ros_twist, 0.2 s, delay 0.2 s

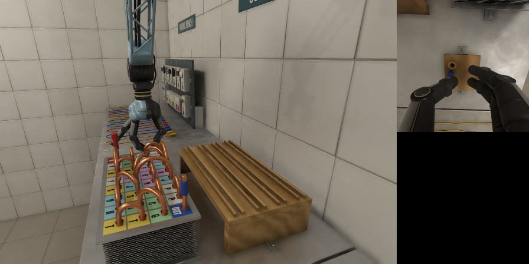R 591 197 60, 1 -1 -100, -100 2 -1, 20, tips 0 -23 176, 30 20 178, 0 20 178, -30 125 157. Camera 511 -628 382, 31 89 -32, 94 -33 -2

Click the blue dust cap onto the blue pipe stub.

twist: {linear: {x: 0.069, y: 0.021, z: -0.029}, angular: {x: 0.00, y: 0.00, z: -0.30}}
gripper: {position: 0.019}
thumb: {thumb_x: 0.000, thumb_y: 0.000, thumb_z: 0.000}
index: {index_x: 0.000, index_y: 0.000, index_z: 0.000}
middle: {middle_x: 0.000, middle_y: 0.000, middle_z: 0.000}
ring: {ring_x: 0.000, ring_y: 0.000, ring_z: 0.000}
